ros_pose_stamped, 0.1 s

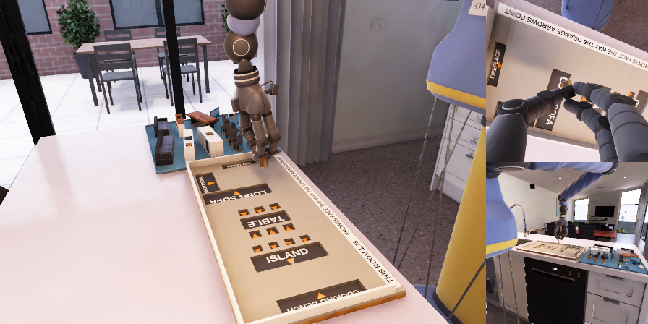R 725 -90 137, -14 5 -99, -25 96 9, 6, tips 0 -16 176, 15 18 178, -15 5 176. Base. Camera 992 678 515, -25 -86 -45, -96 29 -3
pose: {position: {x: 0.7254, y: -0.0899, z: 0.1373}, orientation: {x: 0.130, y: -0.989, z: -0.036, w: 0.065}}
gripper: {position: 0.0055}
thumb: {thumb_x: 0.0000, thumb_y: -0.0164, thumb_z: 0.1759}
index: {index_x: 0.0152, index_y: 0.0176, index_z: 0.1780}
middle: {middle_x: -0.0152, middle_y: 0.0055, middle_z: 0.1758}
base: {forward: 0.0000, left: 0.0000, turn_left: 0.000}

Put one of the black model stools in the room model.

pose: {position: {x: 0.7364, y: -0.0414, z: 0.1379}, orientation: {x: 0.211, y: -0.974, z: -0.033, w: 0.072}}
gripper: {position: 0.0000}
thumb: {thumb_x: 0.0000, thumb_y: -0.0117, thumb_z: 0.1743}
index: {index_x: 0.0152, index_y: 0.0094, index_z: 0.1752}
middle: {middle_x: -0.0152, middle_y: 0.0054, middle_z: 0.1753}
base: {forward: 0.0000, left: 0.0000, turn_left: -0.001}
